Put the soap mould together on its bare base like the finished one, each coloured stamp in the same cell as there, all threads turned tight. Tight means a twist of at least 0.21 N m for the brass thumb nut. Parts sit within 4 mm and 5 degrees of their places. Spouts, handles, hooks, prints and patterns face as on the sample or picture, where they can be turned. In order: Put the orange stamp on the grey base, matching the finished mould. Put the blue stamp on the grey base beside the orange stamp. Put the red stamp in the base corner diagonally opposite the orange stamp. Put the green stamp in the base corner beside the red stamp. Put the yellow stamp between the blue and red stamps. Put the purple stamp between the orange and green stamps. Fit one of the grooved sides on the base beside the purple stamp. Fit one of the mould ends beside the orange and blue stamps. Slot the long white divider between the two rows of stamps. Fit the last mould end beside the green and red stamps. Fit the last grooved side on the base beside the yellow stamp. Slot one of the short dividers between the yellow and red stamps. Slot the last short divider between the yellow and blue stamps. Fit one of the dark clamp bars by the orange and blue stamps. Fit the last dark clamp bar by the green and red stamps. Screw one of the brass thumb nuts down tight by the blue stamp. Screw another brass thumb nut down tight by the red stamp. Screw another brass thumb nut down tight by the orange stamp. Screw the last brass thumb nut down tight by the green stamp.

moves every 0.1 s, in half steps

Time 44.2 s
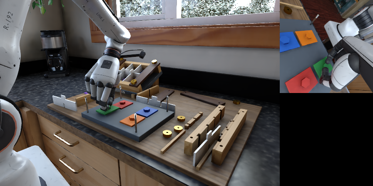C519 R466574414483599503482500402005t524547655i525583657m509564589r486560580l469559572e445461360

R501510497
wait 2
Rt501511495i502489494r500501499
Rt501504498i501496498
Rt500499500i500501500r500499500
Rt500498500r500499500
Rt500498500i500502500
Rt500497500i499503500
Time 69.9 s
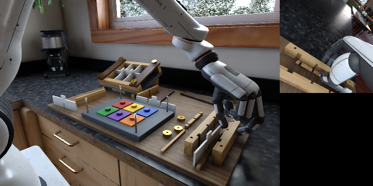C519 R566572373502600498578497437025t522542676i534590678m509588678r486557594l470555585e461458341

Rt500503500i500497500m500495500
Ri500497500m500495500
Rt500503501i500497501m500501500
Rt499498501i500496501m500501500
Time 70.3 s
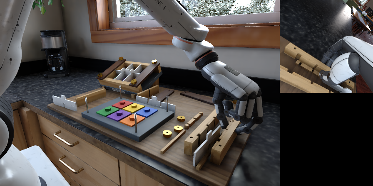C519 R566572373502600498578497437021t522544677i534587678m509586678r486557594l470555585e461458341

Ri500496500
hold
Rt501516496i499493498m500494498r500500498l500500498
Rt503530490i497488495m499488494r500500496l501500496
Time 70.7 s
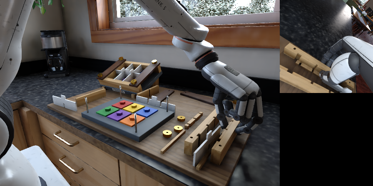C519 R566572373502600498578497437018t521545677i534584678m509585678r486557593l470555584e461458341

Rt504539485i496482493m499483492r500500496
R499488498t504536486r500500496l501501496
R499474498i497481493r500500496l501501496
R496452498r500500496
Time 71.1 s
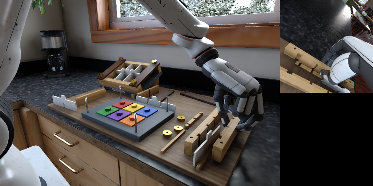C519 R566569373502600498578497437016t521547676i533584678m509584677r486557587l470556578e460458340

R493436500r499501496l500501497
R485428502500506500500r499501496l500501497
R474430504500512500500
R454438510500522500500r500501496l500501497
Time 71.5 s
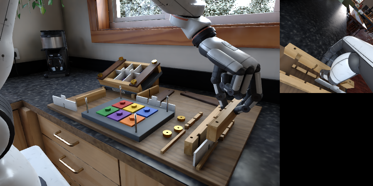C519 R562555374503600498573497432016t521547676i533584678m509584677r486558583l470558575e454455337

R431448514501532502500
R411466520499540503500
R400482522499546503500r500502498l500501498
R393492524499552503500
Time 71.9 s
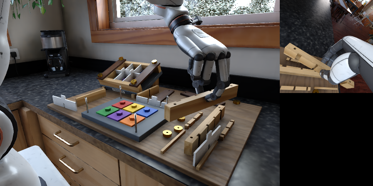C519 R543548378503600498549497413016t521547676i533584678m509584677r486559580l469559573e449454338

R390496524499552503500
R390496524499552503500
R392494523500552504500
R392494523500552504500
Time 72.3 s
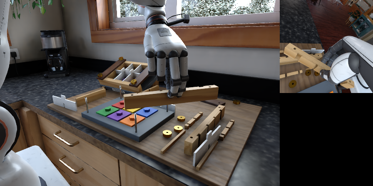C519 R520547384502600497513497401016t521547676i533584678m509584677r486560579l469559572e447454341

R393494521499550506500
R389494522499552506500
R392494523500552504500
R392494523500552504500
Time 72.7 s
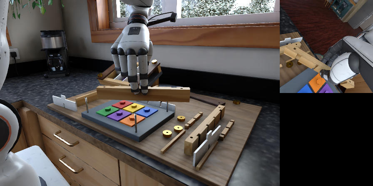C519 R497545389501600497475497403016t521547676i533584678m509584677r486560579l469559572e445454342

R392494520500550504500
R398496518500548504500
R411496515500544504500
R429504514500536504500
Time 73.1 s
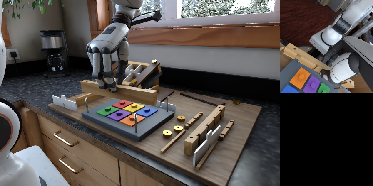C519 R476545394499600496444497417016t521547676i533584678m509584677r486560579l469559572e441453341

R450514507502524503500
R472520504502514503500
R488520500
R499514498
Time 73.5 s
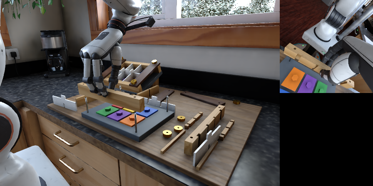C519 R471549395498600497437496422016t521547676i533584678m509584677r486560579l469559572e441453341

R501504497
hold
hold
hold
R501504497498502501500
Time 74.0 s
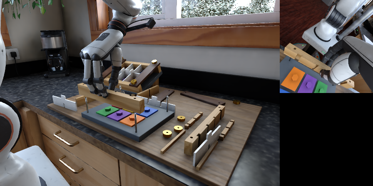C519 R471549395497600497437496422016t521547676i533584678m509584677r486560579l469559572e441453341

R501510497496504500500
R501514497
R499514498
R499516498
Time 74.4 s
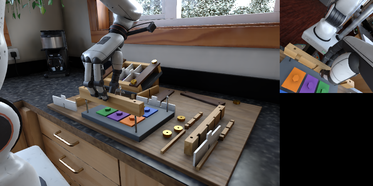C519 R471552395497600495436494424016t521547676i533584678m509584677r486560579l469559572e442453343

R501518497
R501516497
R501512497
hold
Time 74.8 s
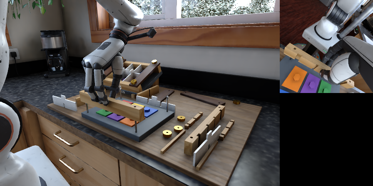C519 R471556395497600495436494424016t521547676i533584678m509584677r486560579l469559572e443454344

hold
hold
hold
R499508498
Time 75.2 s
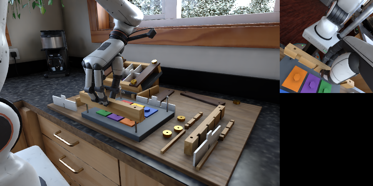C519 R471556395497600495436495424016t521547676i533584678m509584677r486560579l469559572e443454344

R499518498
R500526496
R500530496
R500530496
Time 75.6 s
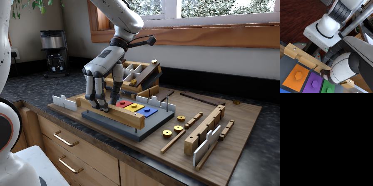C519 R471563395497600495436494424016t521547676i533583678m509584677r486560579l469559572e444455346

R499524498
R499518498
R499512498
R501506497
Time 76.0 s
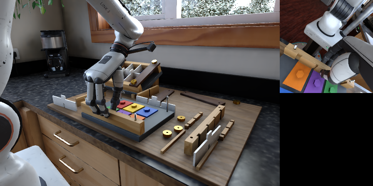C519 R471567395497600495436494424016t521547676i533584678m509584677r486560579l469559572e445455347

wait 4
Rt502518495i498490497m499492497
Rt500501500i500499500m500499500
Rt500499500i500501500m500501500
R499500498t500499500i500502500m500502500
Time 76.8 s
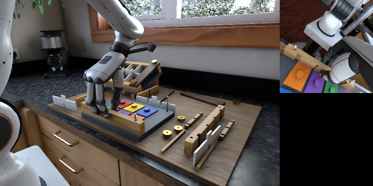C519 R471567395497600495436495424020t521544677i534585678m509586678r486560579l469559572e445455347

Rt500499499i500502499m500502499
Rt500498500i500503500m500503500
Rt500496500i500504500m500504500
Rt500497500i500503500m500502500
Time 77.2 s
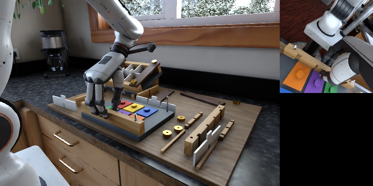C519 R471567395497600495436495424026t520542677i533589678m509589677r486560579l469559572e445455347

Rt500499500i500503500m500502500r500498503l500499502
Rt501501500r500498509l501497507
R501492497l501498505
R501482497r500499505l501498508
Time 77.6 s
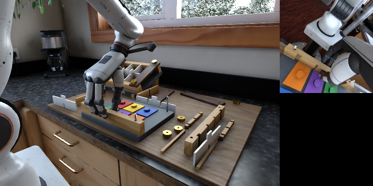C519 R471566395497600495436495423028t521542676i534591678m509590677r486558588l469557578e445455347

R498470501500498500500t500501500r500499507l501499507
R495460508500492500500t501509498i500496499m500497499r500499504l501499505
R488464522500482500500t500502500i500498500m500499501r499500505l500500503
R476482541500470500500t501507498i500496499m500497499r499500501l501500500
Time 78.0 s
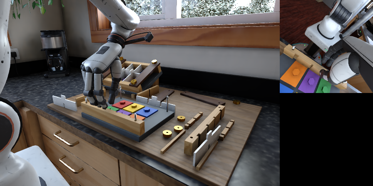C519 R469559398497600496443495418021t522547676i534588678m509589677r486557593l470556584e443455346

R466496563498454501500t501517495i499492498m500492497r500501497l500501497
R460502579500442500500t500501500i500499500m500499500r500500501l501500500
R455504587500436500500t500506498i499497499m500496499r500501498l500500499
R454504585502434499500t499488504i501505502m500504503r500500503l500500502
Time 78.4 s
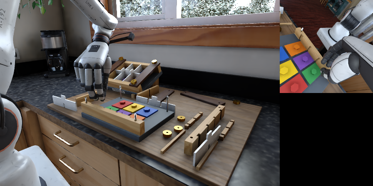C519 R461560415499600494483494402009t522554674i533584677m509585676r486557592l470556583e439459358

R453504588502432499500l500500502
R453502588503432501500
R453504591503432501500i500501500
R454502590503432501500m500501500
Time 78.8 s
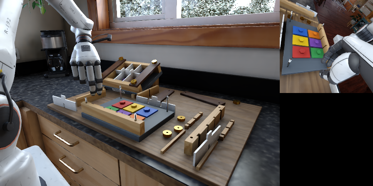C519 R451561435502600494533494406021t521545677i534588678m509588678r486557594l470556585e432465369

R455502587503436501500
R457502586503436501500
R461502574503442501500
R469502559504452500500
